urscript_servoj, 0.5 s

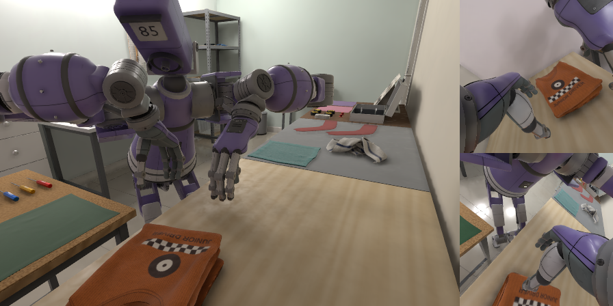R joints 146 55 -97 123 127 -80 -60, 364 -140 167, 14 -18 -97, -58 78 -22, 79, tips 15 -1 124, 21 94 126, 4 94 125, -13 95 122. L joints 131 38 -85 118 75 -58 35, 492 -24 174, 8 -10 -99, -61 78 -13, 80, tips 15 1 124, 21 -94 126, 4 -94 126, -13 -94 121. Torso joints 301. Base. Camera 919 -247 418, -83 45 -34, 48 88 -2
servoj([2.5568, 0.9659, -1.6930, 2.1522, 2.2207, -1.3992, -1.0553]) # right
rq_move(44) # right
set_thumb([0.015, -0.001, 0.124]) # right
set_index([0.021, 0.094, 0.126]) # right
set_middle([0.004, 0.094, 0.125]) # right
set_ring([-0.013, 0.095, 0.122]) # right
servoj([2.2865, 0.6652, -1.4769, 2.0601, 1.3140, -1.0082, 0.6027]) # left
rq_move(43) # left
set_thumb([0.015, 0.001, 0.124]) # left
set_index([0.021, -0.094, 0.126]) # left
set_middle([0.004, -0.094, 0.126]) # left
set_ring([-0.013, -0.094, 0.121]) # left
set_torso([0.301])
set_base([0.000, 0.000, 0.0000])

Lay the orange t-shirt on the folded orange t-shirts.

servoj([2.6326, 0.9354, -1.6203, 2.0858, 2.3016, -1.4706, -0.9414]) # right
set_middle([0.004, 0.095, 0.125]) # right
set_ring([-0.013, 0.094, 0.122]) # right
servoj([2.4019, 0.6307, -1.4167, 1.8805, 1.6097, -1.1335, 0.3550]) # left
rq_move(42) # left
set_middle([0.004, -0.095, 0.126]) # left
set_base([0.000, 0.000, 0.0002])
